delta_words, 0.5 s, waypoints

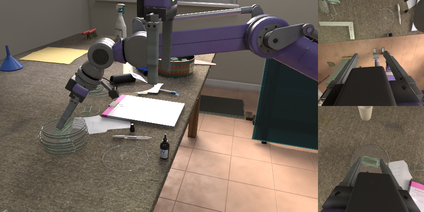R -267 391 710, -53 85 2, 3 0 100, 55. L 6 168 511, 0 100 0, 28 0 96, 80. Camera 481, 1 43 90, 100 -3 0

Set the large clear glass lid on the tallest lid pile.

R down 2 tipaway 0 open 18 L down 1 away 1
